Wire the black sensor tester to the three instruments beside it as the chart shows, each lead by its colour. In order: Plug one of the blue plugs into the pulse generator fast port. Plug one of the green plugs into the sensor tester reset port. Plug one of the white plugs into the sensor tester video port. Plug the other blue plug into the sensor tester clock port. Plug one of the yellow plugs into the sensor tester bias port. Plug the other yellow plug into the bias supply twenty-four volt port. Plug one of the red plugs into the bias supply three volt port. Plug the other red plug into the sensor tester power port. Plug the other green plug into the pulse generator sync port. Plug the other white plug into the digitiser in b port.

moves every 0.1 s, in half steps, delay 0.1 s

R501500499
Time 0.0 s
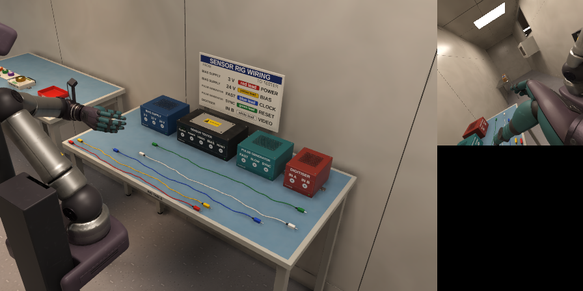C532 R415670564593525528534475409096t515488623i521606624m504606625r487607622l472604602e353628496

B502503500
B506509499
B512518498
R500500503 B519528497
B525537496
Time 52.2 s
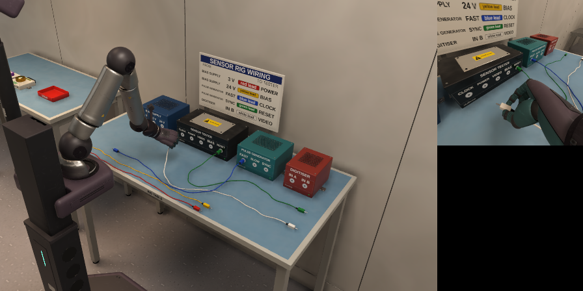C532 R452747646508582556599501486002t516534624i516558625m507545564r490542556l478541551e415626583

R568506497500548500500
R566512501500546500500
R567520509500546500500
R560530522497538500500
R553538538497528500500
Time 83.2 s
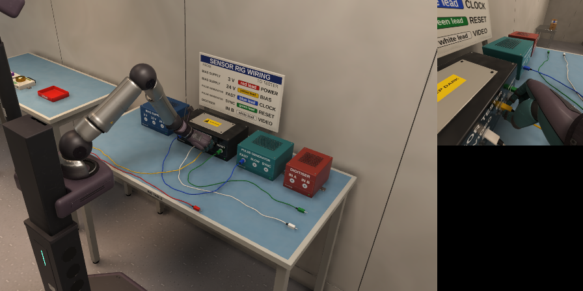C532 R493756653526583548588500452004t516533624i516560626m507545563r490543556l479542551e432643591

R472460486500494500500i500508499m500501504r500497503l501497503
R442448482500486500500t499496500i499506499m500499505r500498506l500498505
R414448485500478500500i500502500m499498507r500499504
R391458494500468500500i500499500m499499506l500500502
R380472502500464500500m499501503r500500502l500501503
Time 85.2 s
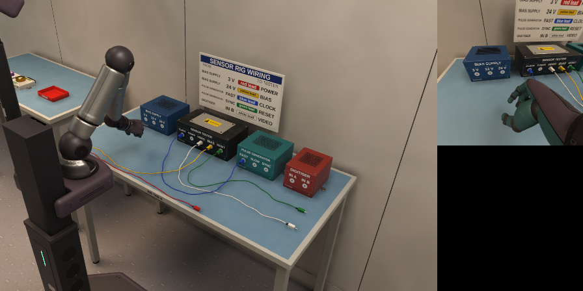C532 R399745664473583549587500549014t515527624i515568625m506544574r490541566l479539559e413627588

R374500522501460501500
R374502522501460501500
R374504522503460503500
R376510521501460501500
R377512522501462501500
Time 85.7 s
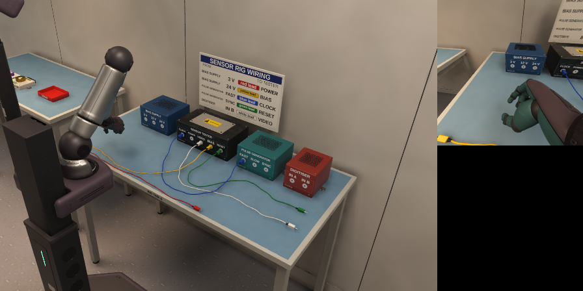C532 R373745668460582541571500570014t515527624i515568625m506544574r490541566l479539559e411630596

R380520522501464501500
R388524522500466503500
R405532519501472501500
R422536516501478501500e492554559
R444538512501486501500
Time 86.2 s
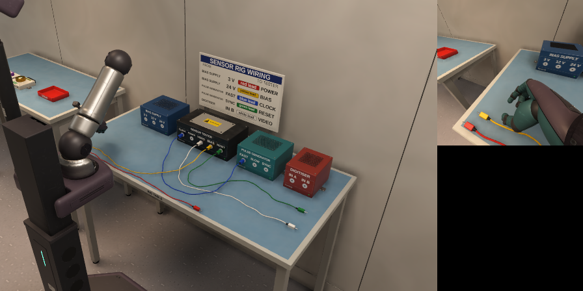C532 R348750673450582529550500586014t515527624i515568625m506544574r490541566l479539559e406638610

R462534507
R480522503500496500500
hold
hold
hold
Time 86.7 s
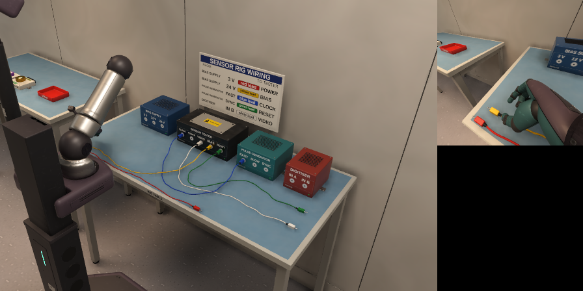C532 R339757676448581526544500590014t515527624i515568625m506544574r490541566l479539559e405646618

hold
hold
R503498497
R504498496
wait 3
R480510503
R463524509
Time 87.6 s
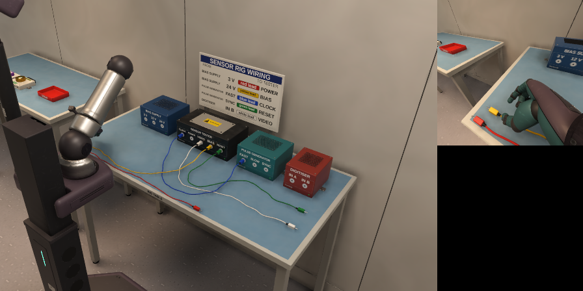C532 R340757675448581526544500590014t515527624i515568625m506544574r490541566l479539559e405646618

R452538512
R456542513
R469540509
R482534504
hold
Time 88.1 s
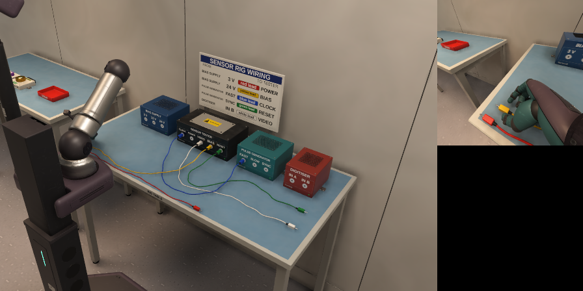C532 R332763678448581525544500590014t515527624i515568625m506544574r490541566l479539559e400654626

R497508497
hold
hold
hold
Rt500504500i500496500
hold
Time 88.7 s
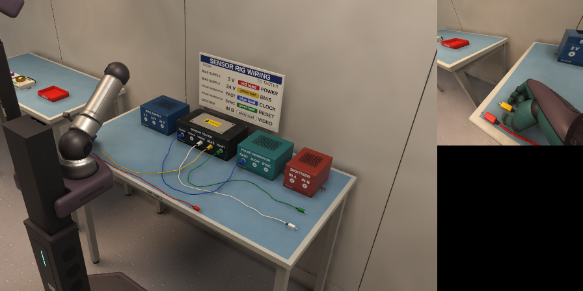C532 R331767678448581526544500590013t515527624i515568625m506544574r490541566l479539559e399656628

hold
Rt500503500i500496500
Rt500503500i500496500
Ri500496500
Rt500503500i501496500
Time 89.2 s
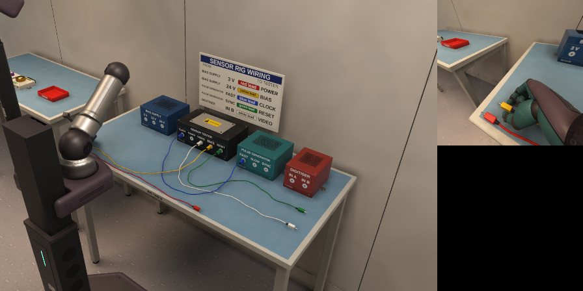C532 R331767678448581526544500590006t515532624i515562625m506544574r490541566l479539559e399656628

Rt500503500i501496500
Rt500501500i500499500
Rt500505498i500495498m500500499
Rt501511496i502488495m500500497r500500497l500500498
Rt502516495i503484494
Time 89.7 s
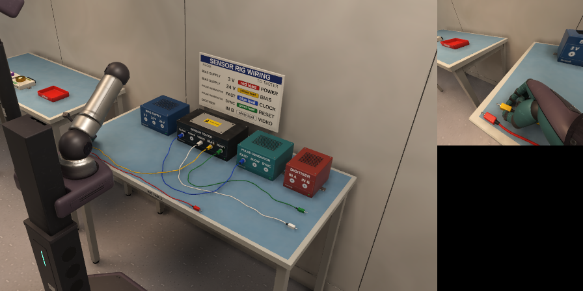C532 R331767678448581526544500590003t515534624i516559625m506544574r490541566l479539559e399656628

R501488499t502515495m500500497l501500497
R504468499500502500500m500500497r500500497
R513444498500510500500m500500497l501501498
R527426496501522501500m500500497r500500497l500500498
R541424495501532501500
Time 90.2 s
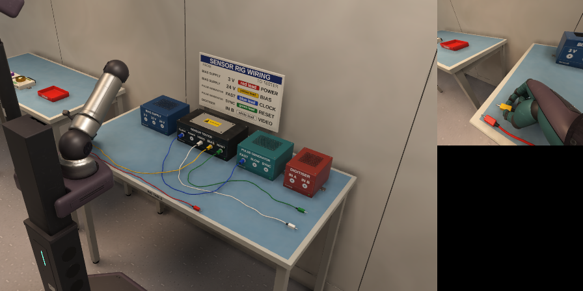C532 R332763679448581526546500589001t515535624i517558625m506544569r490540561l479539556e399652625

R551436497500540500500m500500497r500500497l500500498
R557454500500544500500e487458470
R557468500500546500500e487474482
R561478498500548500500m500500497r499501498l500501498e491484489
R564484498499548499500
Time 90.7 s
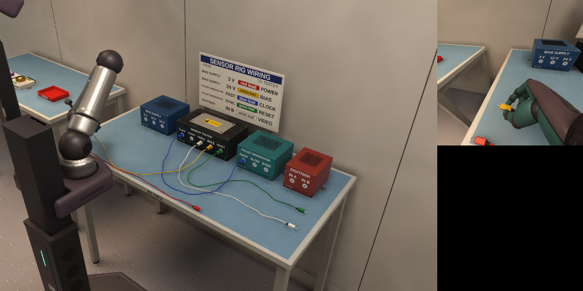C532 R342750679457581540569500572001t515535624i517558625m506544566r491540558l479540553e396640617

R568486499499546499500
R572488501501546499500
R578490501501546499500t503514495m500501499r500502499l500501499
R581492501500548500500
R583494501500548500500
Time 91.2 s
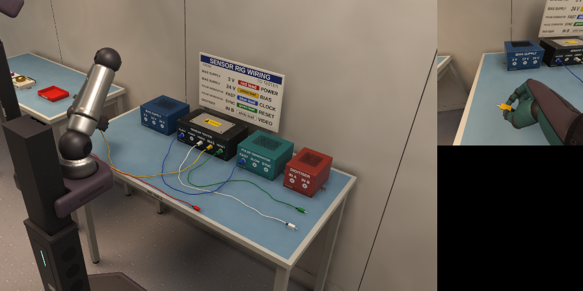C532 R358747680474581553590500544001t515535624i517558625m506544563r490542556l478541551e395638615

R586494501500546500500
R589496501500546500500
R592498504500546500500
R595500504500548500500
R596500505500546500500
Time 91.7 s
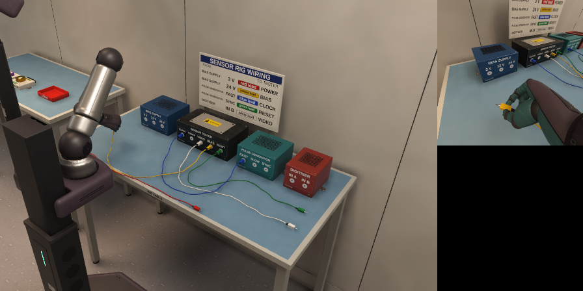C532 R375746681492581558599500514001t516535624i517558625m506545562r490543556l478542551e397637614

R599502505499546499500
R599502505499546499500
R599504508500548500500e527526510
R598506509501548499500e530530512
R598512512500546500500
